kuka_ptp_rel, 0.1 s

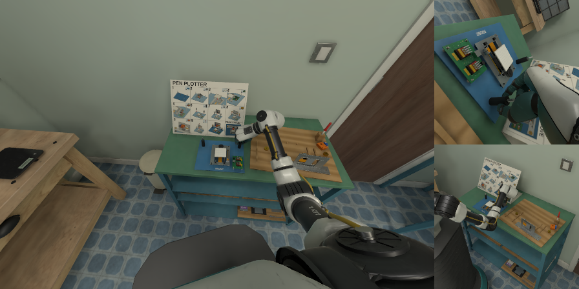R joints 29 22 84 57 -89 -85, 554 -281 53, 33 -2 -94, 12 99 2, 4, tips 16 33 124, 16 60 126, 7 44 65, -10 42 58, -22 41 53. Torso joints 358. Base. Head -15 48. Camera 83 -24 655, 62 -17 -76, -26 -97 1

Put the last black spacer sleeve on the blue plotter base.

PTP_REL {A1 0.10, A2 0.07, A3 -0.19, A4 0.06, A5 0.02, A6 -0.11}
GRIP(0.0)
SET_thumb({thumb_x 0.0, thumb_y -0.9, thumb_z 0.4})
